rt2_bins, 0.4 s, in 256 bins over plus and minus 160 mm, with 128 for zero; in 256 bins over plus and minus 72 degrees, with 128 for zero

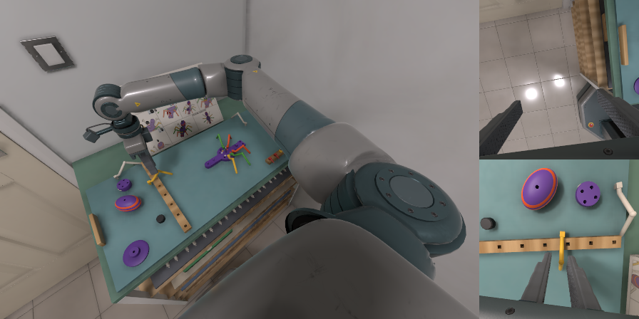R 609 -41 899, -1 1 -100, 99 -16 -1, 27. L 470 403 1032, 0 0 -100, 0 -100 0, 128. Base. Head -39 49. Camera 116 -46 1383, 51 -41 -76, -63 -78 0

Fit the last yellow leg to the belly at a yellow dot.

0 130 134 124 127 128 132 201 128 128 129 128 128 128 0 128 128 128 128 128
